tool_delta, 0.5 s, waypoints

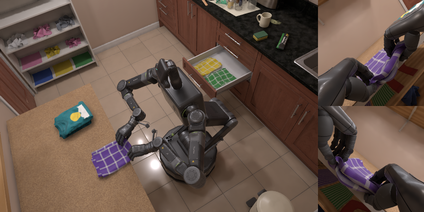R -400 1396 758, -40 78 -47, -50 -62 -60, 10, tips 16 34 124, 21 61 125, 4 59 125, -12 58 122, -28 60 110. L -324 1389 669, -49 87 -5, 86 50 9, 0, tips 17 -44 122, 21 -59 126, 4 -55 124, -12 -51 122, -28 -53 109. Base. Camera 2229, -9 80 60, 99 11 0

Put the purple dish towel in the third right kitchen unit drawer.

R501499500503500500490t500507500i500490500m500490500r500489500l500490499 L500500500t501486494i499512496m500504498r500500500
